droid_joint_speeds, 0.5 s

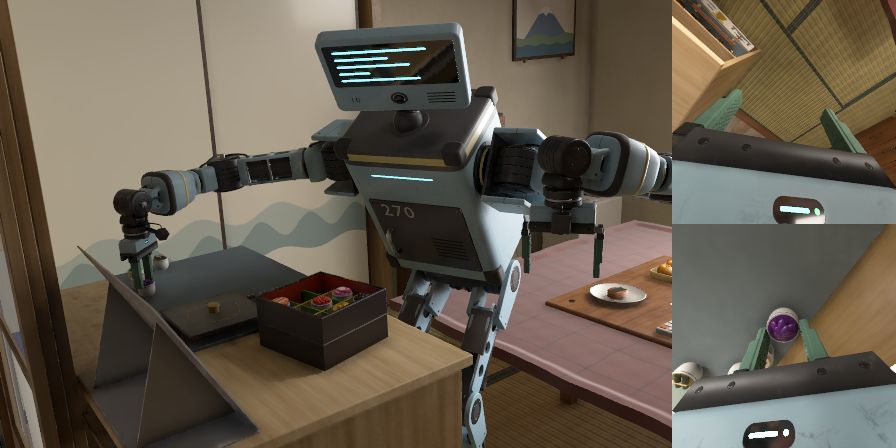R joints 108 68 -78 70 -95 88 -112, 528 -574 49, -1 0 -100, 92 40 -1, 43. L joints 148 92 -98 125 -80 105 -132, 355 445 188, 0 0 -100, -25 97 0, 110. Torso joints 334. Base. Camera 1525 824 613, -77 -59 -26, -59 80 -6

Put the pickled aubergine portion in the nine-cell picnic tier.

[0.23, -0.01, 0.12, 0.17, 0.00, 0.36, 0.31, 0.65, 0.00, 0.00, 0.00, 0.00, 0.00, 0.00, 0.00, 0.00, 0.000, 0.000, 0.000, 0.000]
